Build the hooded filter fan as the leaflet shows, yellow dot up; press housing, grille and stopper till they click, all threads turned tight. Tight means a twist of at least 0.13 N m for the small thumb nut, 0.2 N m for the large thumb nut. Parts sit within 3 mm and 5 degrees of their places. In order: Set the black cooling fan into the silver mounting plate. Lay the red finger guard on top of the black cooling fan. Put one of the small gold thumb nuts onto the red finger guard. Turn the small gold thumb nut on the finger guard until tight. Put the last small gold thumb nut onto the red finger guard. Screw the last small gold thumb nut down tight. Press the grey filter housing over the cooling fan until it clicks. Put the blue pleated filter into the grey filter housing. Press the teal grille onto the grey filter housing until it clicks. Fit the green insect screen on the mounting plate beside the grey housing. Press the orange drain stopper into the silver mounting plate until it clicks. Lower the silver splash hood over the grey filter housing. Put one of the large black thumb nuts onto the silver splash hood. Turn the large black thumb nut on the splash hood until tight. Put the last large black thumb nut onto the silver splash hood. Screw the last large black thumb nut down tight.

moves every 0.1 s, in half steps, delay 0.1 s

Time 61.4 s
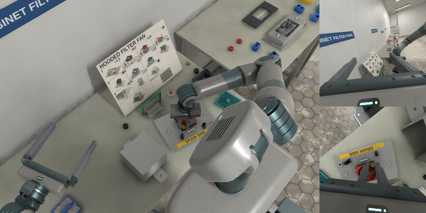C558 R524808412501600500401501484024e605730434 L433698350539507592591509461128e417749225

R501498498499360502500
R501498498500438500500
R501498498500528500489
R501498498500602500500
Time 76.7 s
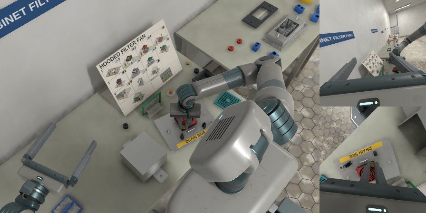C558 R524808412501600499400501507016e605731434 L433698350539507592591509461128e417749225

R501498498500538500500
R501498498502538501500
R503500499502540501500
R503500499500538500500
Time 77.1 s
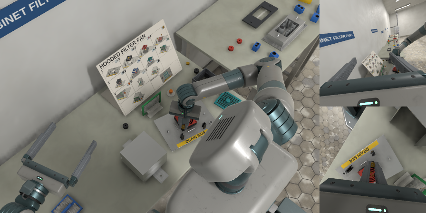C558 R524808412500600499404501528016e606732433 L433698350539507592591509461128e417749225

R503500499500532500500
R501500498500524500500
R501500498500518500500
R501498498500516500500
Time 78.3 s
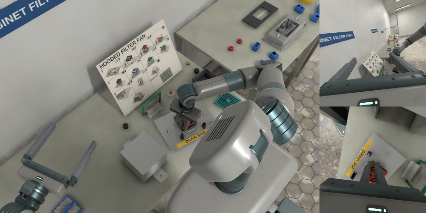C558 R524808412500600500417500557015e607734432 L433698350539507592591509461128e417749225

R503498499500510500500
R501498498500496500500
hold
R501498498500494500500
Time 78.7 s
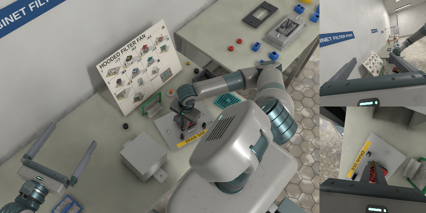C558 R524808412500600500420501561015e606734431 L433698350539507592591509461128e417749225

hold
hold
R501498498500498500511
hold
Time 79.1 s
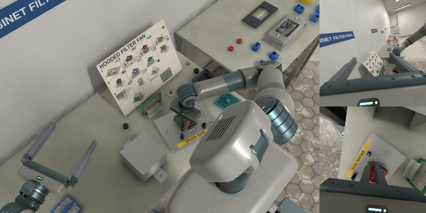C558 R524808412501600500419501559015e606734431 L433698350539507592591509461128e417749225

hold
hold
R503482499
R502448501
R504416521500498500500
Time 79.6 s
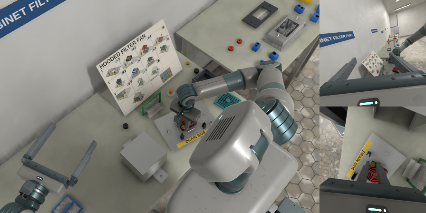C558 R524807412501600500419501559026e606734431 L433698350539507592591509461128e417749225

R508404558500494500500
R514412599500490500513
R518434636500488500500
R520454656500484500500
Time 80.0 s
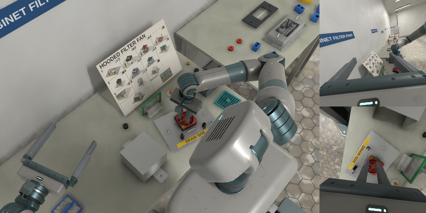C558 R525795419501600500418501557040e608726436 L433698350539507592591509461128e417749225

R521474665500482500500
R522486668502482501500
R521494670502480501500
R521502670502480501500
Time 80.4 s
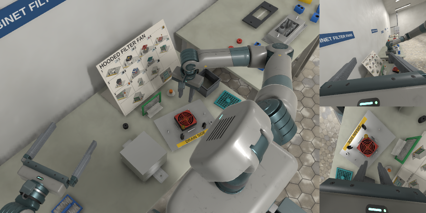C558 R527789441501600499413501550039e612717439 L433698350539507592591509461128e417749225

R521508670502480501500
R521514670502480501500
R521520670502480501500
R520526667502478501500
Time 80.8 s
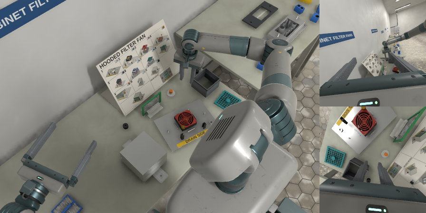C558 R530790471500600499408501539039e609714441 L433698350539507592591509461128e417749225

R521534665503480499500
R520542656504482500500
R518552640504484500500
R514558622504486500500
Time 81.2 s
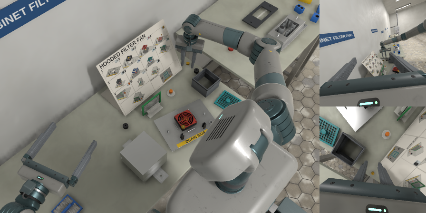C558 R533795497500600498404500529039e598716444 L433698351539507592591509461128e417749225

R511566592504488498500
R508572565504492498500
R505558535
R503536515
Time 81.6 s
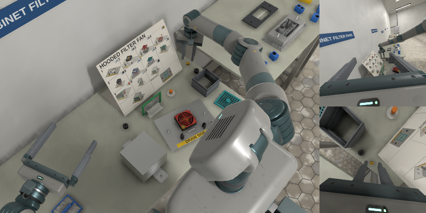C558 R535805514499600498403500523039e581718445 L433698351539507592591509461128e417749225

hold
R501504498
hold
hold
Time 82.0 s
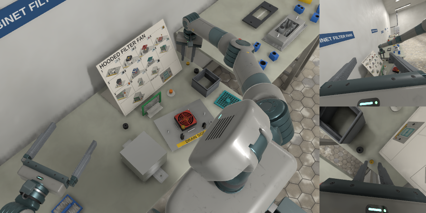C558 R535810517500600500402500522039e576720445 L433698350539507592591509461128e418749225

hold
hold
R505514496
R509530496
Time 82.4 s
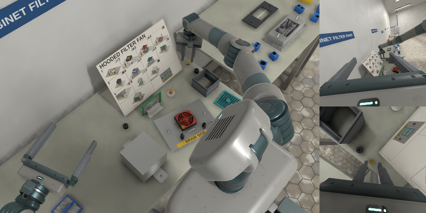C558 R535810517500600500402500522039e576720445 L433698350539507592591509461128e417749225

R509540496
R506540497
R502528497
R502514497
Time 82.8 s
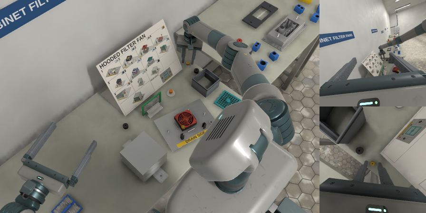C558 R536815517500600500402500522039e573722444 L433698350539507592591509461128e417749225

hold
hold
R502498497500500500460
hold
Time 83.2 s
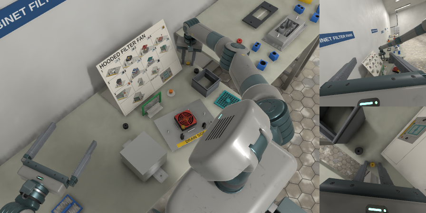C558 R536817517500600500402500522039e572723444 L433698350539507592591509461128e417749225

hold
hold
hold
hold
R500464484
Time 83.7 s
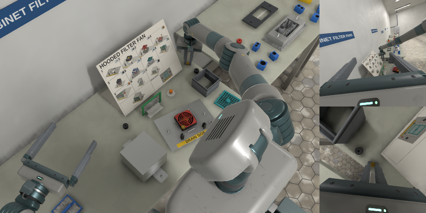C558 R536817517500600500402500522016e571722444 L433698350539507592591509461128e417749225

R499432469500502500500
R498412443
R497412417
R495420393499502502500
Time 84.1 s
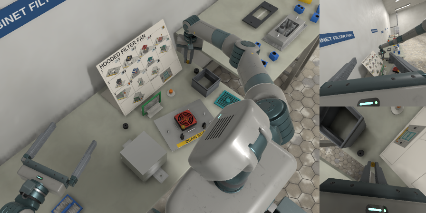C558 R536809512500600501403500523016e581720444 L433698351539507592591509461128e417749225

R493428370499504502500
R492434352
R490442339497504501500e591482479
R491450330497504501500
